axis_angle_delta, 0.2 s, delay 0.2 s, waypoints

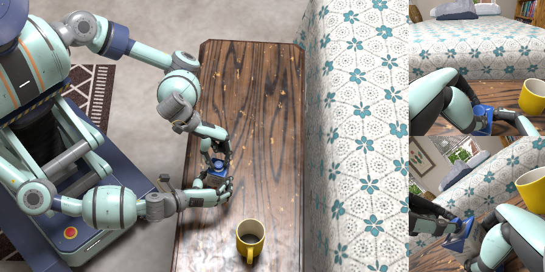R 598 287 580, -38 85 -37, 91 41 -1, 52, tips 15 15 125, 20 84 129, 4 78 126, -12 81 122. L 595 296 645, 45 -24 -86, -50 -87 -2, 13, tips 16 -26 124, 15 -63 125, 7 -45 62, -10 -43 56. Camera 1262 -309 2126, -43 36 -83, 66 75 -2

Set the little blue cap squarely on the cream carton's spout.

right position: 0.0 0.1 0.0; rotation: -0.47 0.81 0.36 0.1; gripper: 3.7; thumb: 0.1 2.3 -0.4; index: 0.1 0.2 -0.1; middle: 0.1 -1.6 -0.4; ring: 0.0 -0.1 0.0
left position: 0.1 -0.1 0.0; rotation: 0.23 0.20 -0.95 40.2; gripper: 0.0; thumb: -0.1 -1.7 -0.4; index: 0.2 1.4 -0.4; middle: 0.0 0.0 0.0; ring: 0.0 0.0 0.0
